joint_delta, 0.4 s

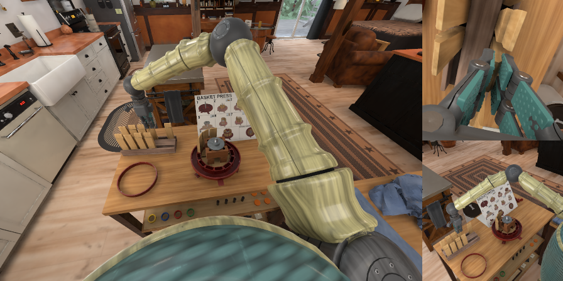R joints 114 5 48 75 -52 -62 -24, 852 87 159, 1 0 -100, 97 -25 0, 8. Torso joints 677. Base. Camera 127 -27 706, 65 -23 -72, -33 -94 0

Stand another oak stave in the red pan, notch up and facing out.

R565529517525529454503492 B500500500
